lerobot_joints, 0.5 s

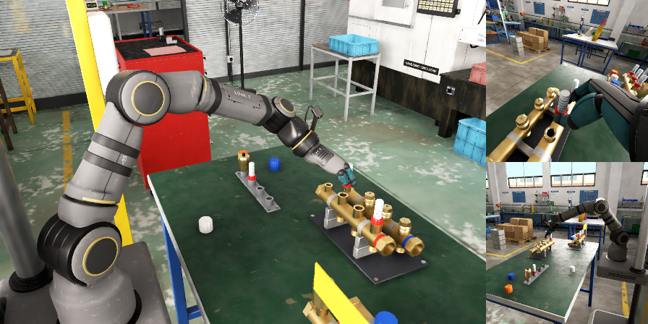R joints -33 30 -21 88 -46 50 141, 614 38 167, 58 4 -82, 7 -100 0, 10, tips 13 23 105, 14 53 105, 5 38 53. Torso joints 534. Base. Camera 124 -589 620, 32 83 -46, 92 -38 -4
{"j1.pos": -33.4, "j2.pos": 30.0, "j3.pos": -21.1, "j4.pos": 87.6, "j5.pos": -45.6, "j6.pos": 50.1, "j7.pos": 140.9, "grip.pos": 12, "thumb_x.pos": 13.1, "thumb_y.pos": 22.7, "thumb_z.pos": 104.6, "index_x.pos": 14.1, "index_y.pos": 53.0, "index_z.pos": 105.3, "middle_x.pos": 5.3, "middle_y.pos": 37.7, "middle_z.pos": 52.6, "t1.pos": 534.3, "forward.pos": 0.0, "left.pos": 0.0, "turn_left.pos": 0.0}

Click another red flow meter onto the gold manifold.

{"j1.pos": -30.2, "j2.pos": 31.7, "j3.pos": -22.5, "j4.pos": 86.4, "j5.pos": -44.3, "j6.pos": 49.4, "j7.pos": 140.5, "grip.pos": 0, "thumb_x.pos": 14.3, "thumb_y.pos": 40.1, "thumb_z.pos": 99.5, "index_x.pos": 15.9, "index_y.pos": 38.1, "index_z.pos": 99.9, "middle_x.pos": 5.3, "middle_y.pos": 37.2, "middle_z.pos": 53.2, "t1.pos": 534.3, "forward.pos": 0.1, "left.pos": -0.2, "turn_left.pos": 0.0}
